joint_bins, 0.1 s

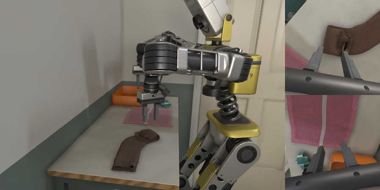R joints 125 60 -124 126 -78 78 -41, 349 -239 961, 0 0 -100, 98 18 0, 37. L joints 99 29 -107 124 -91 75 -150, 321 70 892, 0 0 -100, 90 45 0, 42. Torso joints 385. Base. Camera 377 919 1227, -2 -96 -26, -100 2 2

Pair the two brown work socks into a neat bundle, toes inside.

128 128 128 128 128 128 128 86 129 126 130 131 129 129 133 96 128 128 128 128
